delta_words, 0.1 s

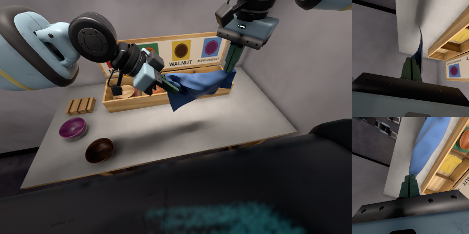R 161 205 326, 0 100 -1, -72 1 69, 2. L -7 246 274, 68 72 13, -19 0 98, 2. Base. Head -12 55. Camera 549, 0 82 57, 100 0 0

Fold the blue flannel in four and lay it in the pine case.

R left 4 down 13 near 1 cw 7 close 2 L left 11 up 21 near 1 tipnear 1 tipleft 5 close 2 B500500500
